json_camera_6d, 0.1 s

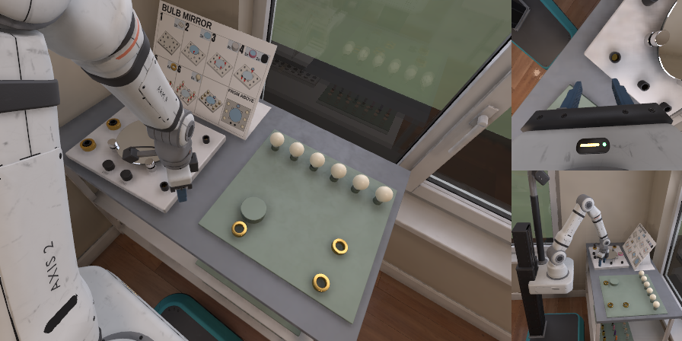R -192 41 664, -16 56 81, -31 -81 50, 56. Base. Camera 671, 8 -56 -82
{"arm": {"position": [-0.192, 0.041, 0.664], "rotation": [-0.938, 0.169, -0.302, -0.307, -0.810, 0.500], "gripper": 0.056}, "base": [0.000, 0.000, 0.000]}

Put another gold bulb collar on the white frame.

{"arm": {"position": [-0.143, 0.065, 0.653], "rotation": [-0.934, 0.167, -0.315, -0.314, -0.804, 0.506], "gripper": 0.056}, "base": [0.000, 0.000, 0.000]}
